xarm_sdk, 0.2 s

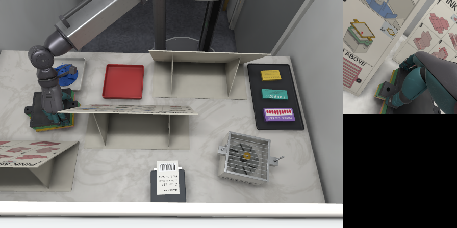R 657 -535 71, -4 8 -100, 100 -6 -4, 83, tips 15 -3 123, 21 94 122, 4 96 123, -13 99 120, -28 91 103. Base. Camera 1035 -166 902, -40 4 -92, 3 100 3
arm.set_servo_cartesian([657.5, -534.6, 70.7, -177.5, -4.3, 86.5])
arm.set_gripper_position(762)
arm.move_thumb(14.8, -3.3, 123.3)
arm.move_index(20.5, 94.1, 121.7)
arm.move_middle(3.5, 96.3, 122.9)
arm.move_ring(-13.3, 99.0, 120.2)
arm.move_little(-28.1, 91.5, 103.4)
base.move(0.0, 0.0, 0.0)

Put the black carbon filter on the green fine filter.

arm.set_servo_cartesian([657.9, -534.2, 70.4, -177.5, -4.0, 86.5])
arm.set_gripper_position(627)
arm.move_thumb(17.8, 49.7, 111.3)
arm.move_index(19.5, 67.1, 122.7)
arm.move_middle(4.5, 75.3, 122.0)
arm.move_ring(-12.3, 92.0, 121.2)
arm.move_little(-28.1, 91.1, 103.8)
